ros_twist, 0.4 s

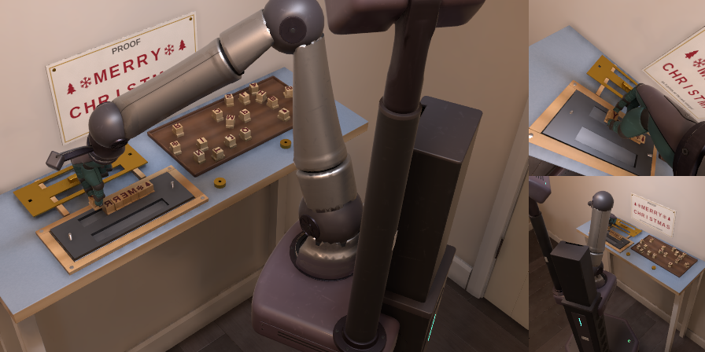R 511 95 62, -11 5 -99, 90 -41 -12, 5, tips 16 33 124, 16 61 125, 7 45 63, -10 43 56, -22 42 51. Base. Camera -205 874 1013, 31 -68 -66, -90 -43 2

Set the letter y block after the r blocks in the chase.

twist: {linear: {x: -0.002, y: -0.005, z: -0.007}, angular: {x: -0.01, y: 0.00, z: 0.01}}
gripper: {position: 0.000}
thumb: {thumb_x: 0.000, thumb_y: 0.000, thumb_z: 0.000}
index: {index_x: 0.000, index_y: 0.000, index_z: 0.000}
middle: {middle_x: 0.000, middle_y: 0.000, middle_z: 0.000}
ring: {ring_x: 0.000, ring_y: 0.000, ring_z: 0.000}
little: {little_x: 0.000, little_y: 0.000, little_z: 0.000}
cmd_vel: {linear: {x: 0.000, y: 0.000}, angular: {z: 0.000}}
